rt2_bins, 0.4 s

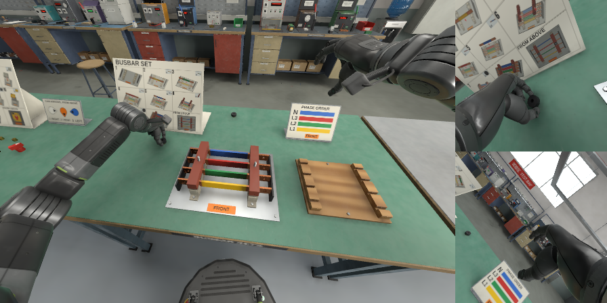R 527 -299 321, 63 -10 -77, 76 24 60, 79, tips 15 0 125, 24 94 125, 7 94 125, -10 40 66, -22 39 59. L 629 252 17, 0 0 -100, -100 0 0, 16, tips 15 -25 124, 16 -70 125, 6 -44 75, -10 -40 66, -21 -39 60. Base. Camera 117 -6 482, 68 -5 -74, -6 -100 0

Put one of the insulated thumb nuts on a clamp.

0 128 128 128 128 128 128 46 128 128 128 128 128 128 128 128 128 128 128 128 128 128 128 128 128 128 128 128 128 255 129 118 126 129 138 126 128 128 126 128 128 125 128 127 127 128 128 128
